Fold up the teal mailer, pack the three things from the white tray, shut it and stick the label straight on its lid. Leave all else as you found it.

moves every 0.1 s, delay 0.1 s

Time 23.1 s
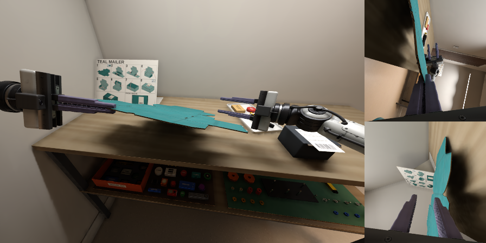C534 R539556361419512558484590459039e623549254 L452537324595525516517410541003e379577265 E510534

L500500501
hold
R499504498
R496521490502499500500
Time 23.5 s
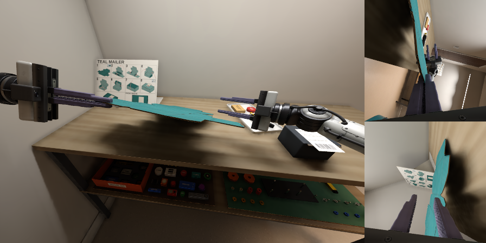C534 R539556361419512558484590459039e623550253 L452537324595525517516410541003e379577265 E510534

R490536485505496501500
R474528495506487504500
R457511509505480507500
R449501516503482507500
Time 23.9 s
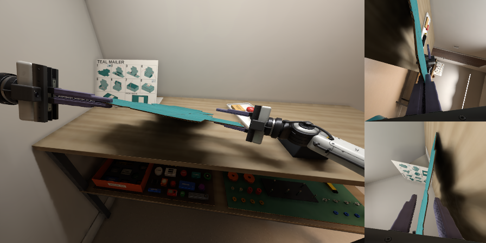C534 R533566358414507551486592463039e620560255 L452537325595525517516410541003e379577265 E510534

R450499517501489505487
R457498515501495502500
R466500512500499500461
R481500508500501500500
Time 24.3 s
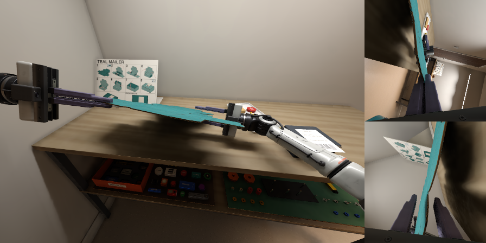C534 R512566364406498533486592463031e601566272 L452537324595525517516410541003e379577265 E510534

hold
hold
hold
hold
R503499503509500496500 L506505498491500503500
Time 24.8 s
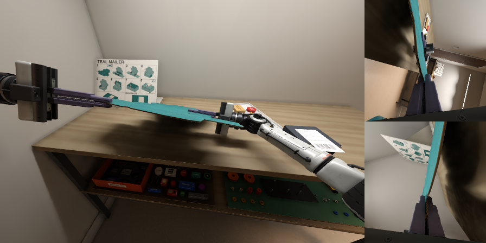C534 R507566366406498533485592463003e597566274 L451537325595525518516410541003e379577264 E510534

R507498505518499493500 L511510497482499506500
R508497506521498491500 L513513497479498507500
R507496505522498491500 L513516498479498507500e496483507
R506496504524499491500 L513518500479498507500
